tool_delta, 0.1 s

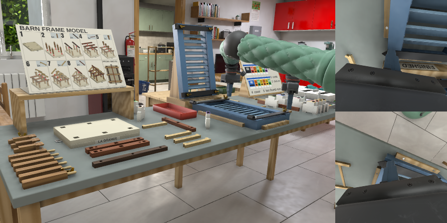R 601 282 1363, -1 100 0, -30 0 -95, 0. L 374 283 1678, -1 100 0, -88 0 -48, 0. Base. Camera 364, 1 23 97, 100 -3 0

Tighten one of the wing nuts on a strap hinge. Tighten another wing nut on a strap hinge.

R476508501500501495500 L498527501501500491500 B500500499
